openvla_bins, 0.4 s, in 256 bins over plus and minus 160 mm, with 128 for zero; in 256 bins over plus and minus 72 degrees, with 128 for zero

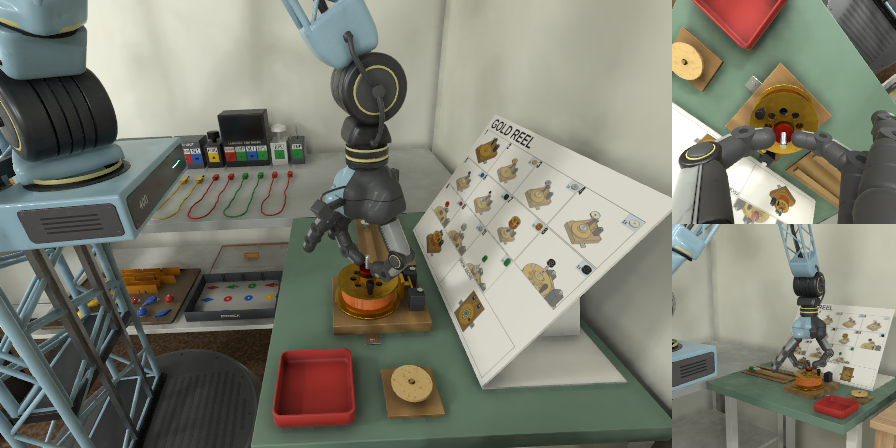R 51 71 575, 5 88 47, -67 -32 67, 18, tips 0 -23 158, 30 115 164, 0 19 160, -30 116 164. Camera 420, -4 -88 -47

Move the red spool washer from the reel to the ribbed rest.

127 113 120 128 128 128 6 128 129 127 128 121 132 128 127 128 128 123 131
